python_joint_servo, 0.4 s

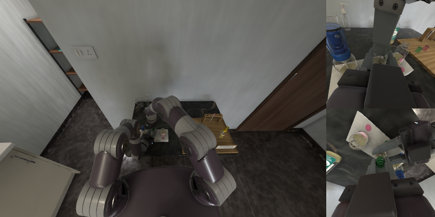R joints -28 47 27 70 0 35 164, 477 29 130, 1 1 -100, -69 73 0, 26. L joints -12 64 52 79 -19 -94 -5, 477 27 94, 84 -51 -18, -52 -85 -1, 39. Torso joints 760. Base. Head -6 49. Camera 21 -7 888, 66 -7 -75, -10 -100 0
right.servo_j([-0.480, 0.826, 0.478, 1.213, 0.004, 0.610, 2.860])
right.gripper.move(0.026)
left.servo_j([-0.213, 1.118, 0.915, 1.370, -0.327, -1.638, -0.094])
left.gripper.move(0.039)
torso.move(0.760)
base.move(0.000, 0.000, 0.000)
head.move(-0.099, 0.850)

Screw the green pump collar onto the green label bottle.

right.servo_j([-0.482, 0.830, 0.477, 1.211, 0.000, 0.613, 2.884])
right.gripper.move(0.000)
left.servo_j([-0.224, 1.119, 0.916, 1.371, -0.301, -1.643, -0.084])
left.gripper.move(0.029)
